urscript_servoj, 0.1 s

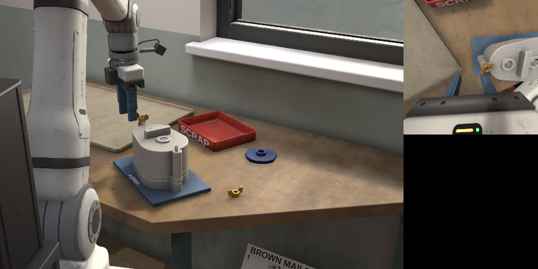R joints -5 16 106 -1 59 55, 538 40 123, 0 -1 -100, -77 -64 1, 45. Torso joints 342. Camera -571 -336 573, 90 16 -40, 18 -98 0
servoj([-0.0881, 0.2736, 1.8456, -0.0099, 1.0249, 0.9658])
rq_move(151)
set_torso([0.342])

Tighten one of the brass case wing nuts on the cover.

servoj([-0.0718, 0.3112, 1.7910, -0.0063, 1.0398, 0.9474])
rq_move(152)
